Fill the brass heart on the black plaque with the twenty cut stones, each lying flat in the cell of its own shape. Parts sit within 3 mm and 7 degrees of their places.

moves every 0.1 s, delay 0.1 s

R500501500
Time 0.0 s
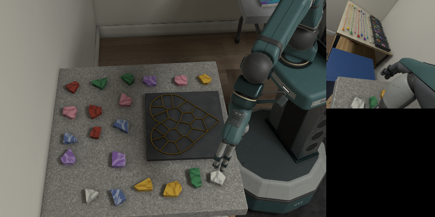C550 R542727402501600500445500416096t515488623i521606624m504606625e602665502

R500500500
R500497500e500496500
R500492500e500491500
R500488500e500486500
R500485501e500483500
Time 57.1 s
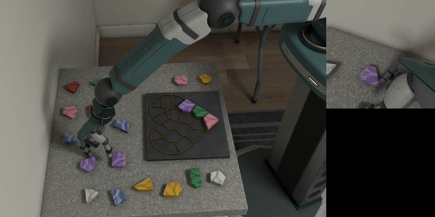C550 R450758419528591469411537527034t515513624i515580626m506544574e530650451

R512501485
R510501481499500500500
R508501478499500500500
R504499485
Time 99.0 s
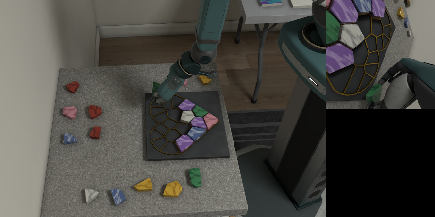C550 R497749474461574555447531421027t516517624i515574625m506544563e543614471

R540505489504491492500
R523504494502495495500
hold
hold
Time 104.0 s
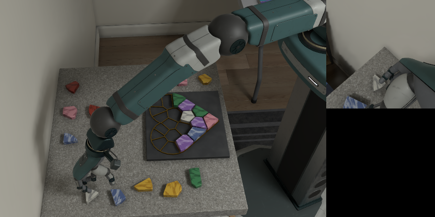C550 R453752390532595495407531482036t515511624i515581625m506544574e534658437

R500510501
R500511501
R500508500
R501506501
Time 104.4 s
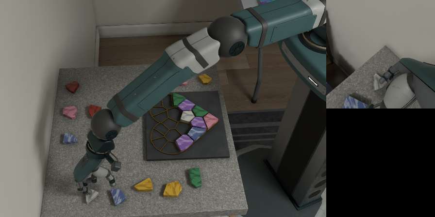C550 R453755390532595495407531482036t515511624i515581625m506544574e534660437

R501504504500501500500
R502504511
R503504519500502499500i500501500
R505504527500504499500i499502500
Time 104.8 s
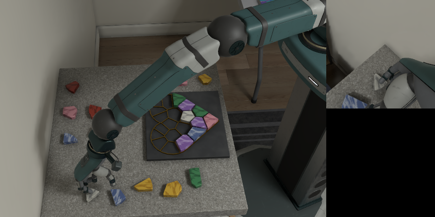C550 R453756392531595494406530483035t515511624i516580625m506544574e534658438

R505503532500505499500
R505503535501505499500i499503501
R505503535501505499500i499503501
R505504536501505499500
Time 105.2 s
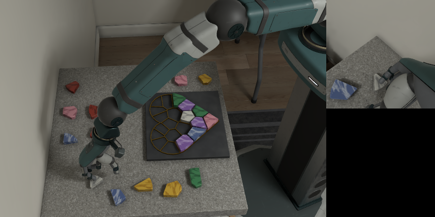C550 R454756403531595492405530488036t515511624i516580625m506544574e533649442

R505504535501505499500
R505504531501505499500
R504504525501504498500i499503500
R503502516i498503499
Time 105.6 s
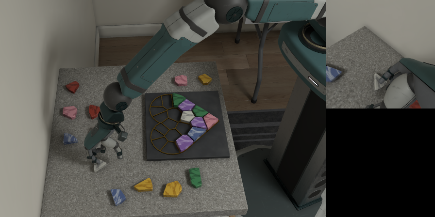C550 R456755416530595490405529494036t515511624i516581626m506544574e533642448

R502498508
R501493503
R499488500i500499500
R494493496502494498500i501498500
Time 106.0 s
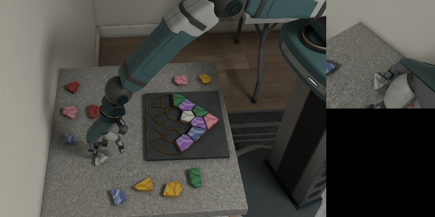C550 R457754420531595490405531496037t515511624i514584625m506544574e533640450

R488500492505488497500
R485505490506485496500
R486505490505486496500
R492503494503491498500
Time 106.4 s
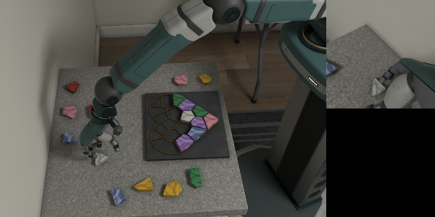C550 R453752418535594500408535485036t515511624i515582625m506544574e532646449

hold
hold
hold
hold
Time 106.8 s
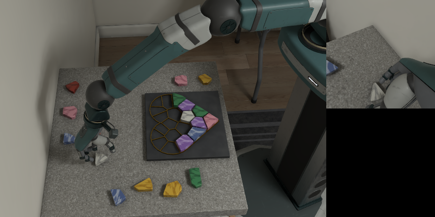C550 R451753417537593506410537479036t515511624i515582625m506544574e531652448

hold
R495502500499506499500t499505500i500495500
R492503499498510499500
R494504499498508500500t500504500i500495500
R497502500t500501500i500499500
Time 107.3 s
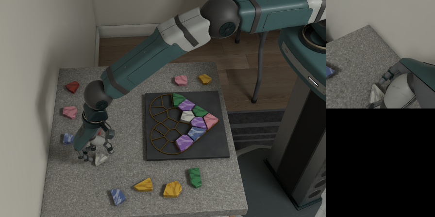C550 R450753416538592501409538485032t515514624i515578625m506544574e530654448

Rt501504500i501495500m500500499
Rt500501500i500498500m500500501
R500502500t500499500i500500501
R501506500t499500500i500502500m500500501
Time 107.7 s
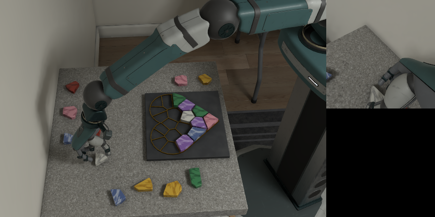C550 R449754416538593500408537487026t515518624i515575625m506544574e530655448

R501511501t500501500i500501500
R501513501t500501500
R501511500501498500500
R508506498503486501500
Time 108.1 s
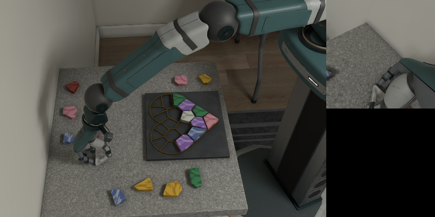C550 R449757416538593500408537487027t515517624i515576625m506544575e530657448

R515503497507473502500
R519501499509464503500
R520501501509461504500
R518501504508466505500
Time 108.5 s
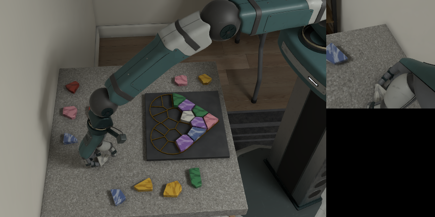C550 R454758416532593519416537460027t515517624i515576625m506544575e531653446

R516501507506472505500
R515501510505478505500
R515501513505481504500
R512501515504486503500
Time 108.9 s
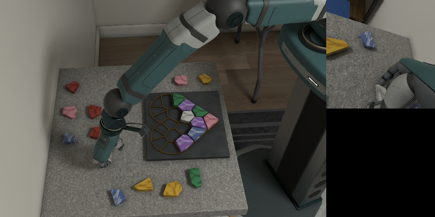C550 R460758420513592538436537432027t515517624i515576625m506544575e533644445

R508500514502492503500
R504499509501496502500
R502497504
R500491501
